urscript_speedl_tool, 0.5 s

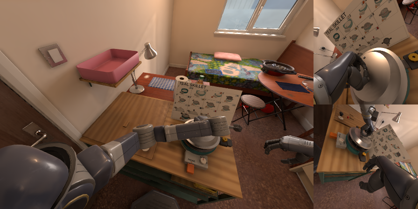R 522 481 174, 0 100 0, -65 -1 76, 39, tips 15 20 124, 24 74 126, 6 74 125, -10 40 66, -21 38 60. L 261 541 343, 0 100 1, -12 1 -99, 0, tips 18 -38 107, 19 -53 109, 6 -46 62, -10 -43 56, -22 -42 50. Base. Camera 674, 0 69 72, 100 0 0

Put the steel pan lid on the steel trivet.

speedl(in_tool([0.000, 0.000, 0.000, 0.00, 0.00, 0.00]), a=5) # right
rq_move(151) # right
set_thumb([0.000, 0.000, 0.000]) # right
set_index([0.000, 0.000, 0.000]) # right
set_middle([0.000, 0.000, 0.000]) # right
set_ring([0.000, 0.000, 0.000]) # right
set_little([0.000, 0.000, 0.000]) # right
speedl(in_tool([-0.001, -0.004, 0.044, 0.14, -0.04, 0.03]), a=5) # left
rq_move(255) # left
set_thumb([0.000, 0.000, 0.000]) # left
set_index([0.000, 0.000, 0.000]) # left
set_middle([0.000, 0.000, 0.000]) # left
set_ring([0.000, 0.000, 0.000]) # left
set_little([0.000, 0.000, 0.000]) # left
set_base([0.000, 0.000, 0.000])
